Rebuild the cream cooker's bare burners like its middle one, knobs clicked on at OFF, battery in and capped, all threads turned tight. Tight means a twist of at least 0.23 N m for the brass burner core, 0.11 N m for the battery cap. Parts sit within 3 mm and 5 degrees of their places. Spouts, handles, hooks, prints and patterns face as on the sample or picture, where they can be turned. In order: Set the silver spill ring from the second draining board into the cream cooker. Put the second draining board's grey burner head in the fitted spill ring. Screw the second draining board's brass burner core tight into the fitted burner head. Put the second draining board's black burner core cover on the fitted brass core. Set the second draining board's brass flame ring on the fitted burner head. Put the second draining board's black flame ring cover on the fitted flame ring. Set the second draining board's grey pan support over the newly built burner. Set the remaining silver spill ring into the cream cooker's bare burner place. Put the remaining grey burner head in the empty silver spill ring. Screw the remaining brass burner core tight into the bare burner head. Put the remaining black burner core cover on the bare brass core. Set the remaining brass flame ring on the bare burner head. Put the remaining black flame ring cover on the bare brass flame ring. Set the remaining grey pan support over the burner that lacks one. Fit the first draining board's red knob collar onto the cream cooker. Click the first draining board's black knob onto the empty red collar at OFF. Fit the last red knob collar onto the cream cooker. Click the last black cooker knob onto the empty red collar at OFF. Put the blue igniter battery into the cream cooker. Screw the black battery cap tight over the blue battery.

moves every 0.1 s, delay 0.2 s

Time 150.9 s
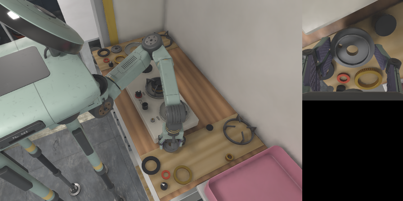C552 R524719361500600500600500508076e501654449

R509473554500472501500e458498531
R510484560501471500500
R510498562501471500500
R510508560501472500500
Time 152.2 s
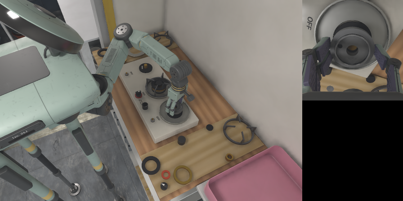C552 R531713404500600501567500574076e469657470

R499504500
R500504500
R501504500
R500504500
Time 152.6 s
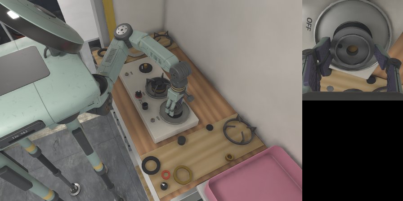C552 R530715404500600500567500574076e469657470

R500504500
R500504500
R500504499
R500504499
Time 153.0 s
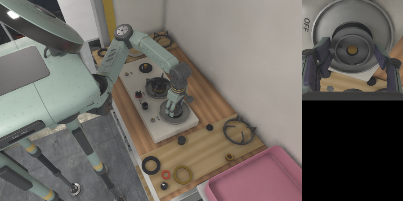C552 R531717404500600501567500574076e469658470

R500504500
R500504500
R500504500
R500504500
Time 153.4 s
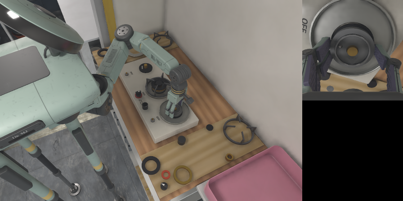C552 R531719404500600500567500574076e470659470

R500503500
R500499500
hold
hold
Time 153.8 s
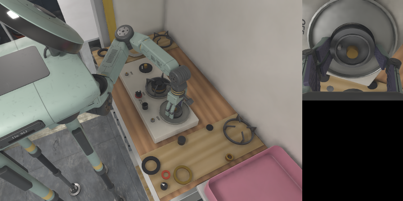C552 R531720404500600500567500574076e470660470

hold
hold
hold
R500499500500500500522
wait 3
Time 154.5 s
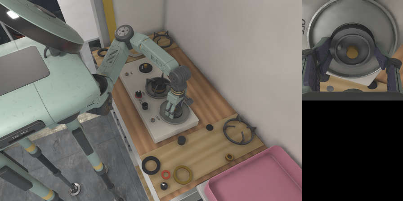C552 R531720404500600500567500574086e470660470

hold
hold
hold
hold
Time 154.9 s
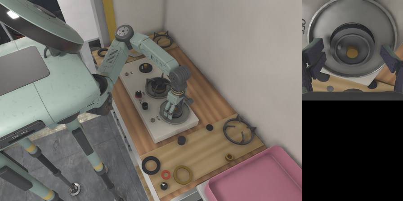C552 R531720404500600500567500574098e470659470

hold
hold
R500501500
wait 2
R500498500499501500460
R501488499499500500460
R505478495500499500460
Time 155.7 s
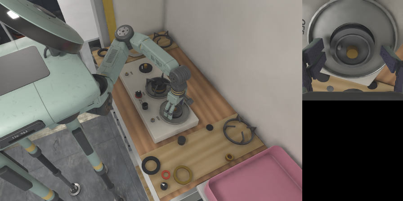C552 R531720404500600500567500574097e470660470

R520478482501498500460
R535485467500497500464
R542495460500495500500
R544501459500494499500
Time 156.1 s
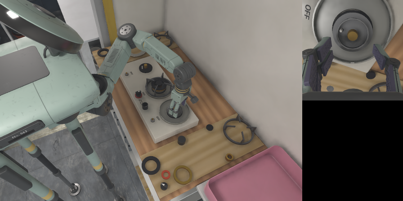C552 R539712396499600500565500576065e480655464

R545504458500493499500
R545506458500493499500
R545508458500493499500
R544510459500493499500
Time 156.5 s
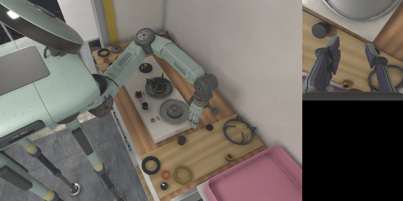C552 R558713378499600500557500582047e501653449

R544511460500493499500
R545513458500493499500
R544515459500493499500
R542517461500493498500
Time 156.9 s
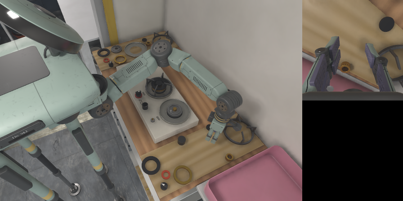C552 R579718358499600500548500588047e517656429

R533518470500494498500
R524519479500496499500
R513513490
R505505497
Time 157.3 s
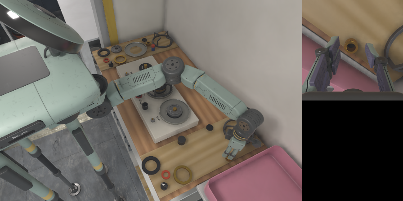C552 R591724347499600501541500591047e526663410

hold
hold
R500510501
R500518501
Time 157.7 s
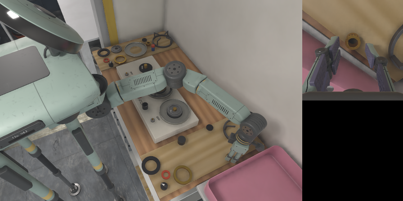C552 R592726346500600500541500591047e527663409

R500518501
R500513500
R500507500
hold
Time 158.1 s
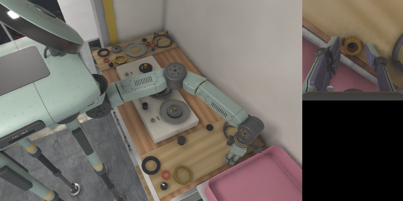C552 R592732347500600500541500591047e527667410

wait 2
R500499500500499500460
R500500500500499500460
R500500500500500500460
R500500500500500500460
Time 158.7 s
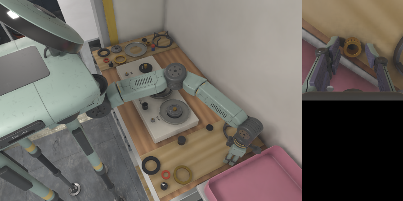C552 R592733347500600500540500592046e527667410

R500500500500500500464
hold
hold
hold
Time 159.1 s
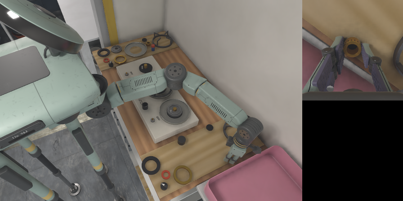C552 R592733347500600500540500591032e527667410

hold
hold
hold
hold
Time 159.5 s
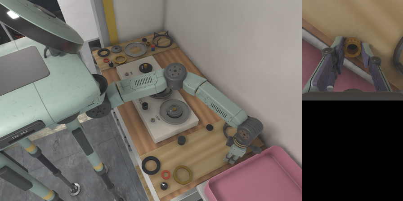C552 R592733347500600500540500591031e527667410

R495490504
R489479510500498500500
R478471522500490500500
R466472532500480500500
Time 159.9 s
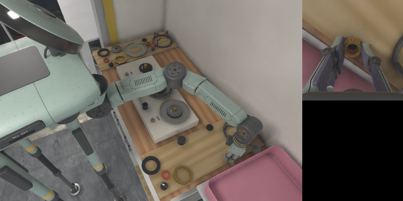C552 R589727350500600500538500593031e526664413

R460473538499469500500
R457475540499461501500e467478548
R457478540500458502500e467490546
R457480540500459502500e467499544
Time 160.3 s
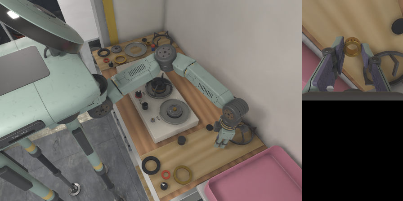C552 R574717364501600499499501600031e514654433

R457482540500459501500e464499542
R456483541500458501500e459494539
R456485541500458501500e457500537
R455487542500457501500e452499535
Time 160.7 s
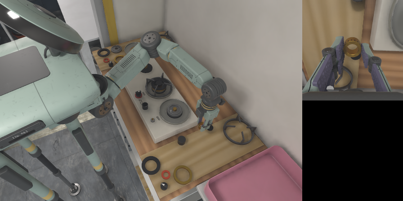C552 R555709381501600500442501581031e498652451

R455492542500458502500
R457497541500459502500
R466507532500466501500e455500520
R478514520500476501500e476517516
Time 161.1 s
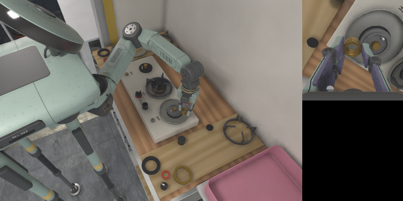C552 R534706400501600500404501527031e475649465

R490512510500487501500e491517510
Re499507503
R499500500
hold
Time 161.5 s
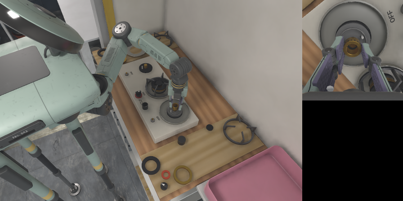C552 R531710404500600500401500511031e468655469

R500500500
R500502500
R500504500
R500506500
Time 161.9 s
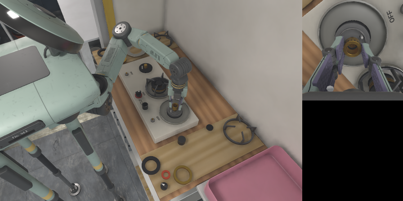C552 R530710404500600500401500511031e468655469

R500505500
R500505500
R500505500
R500505500
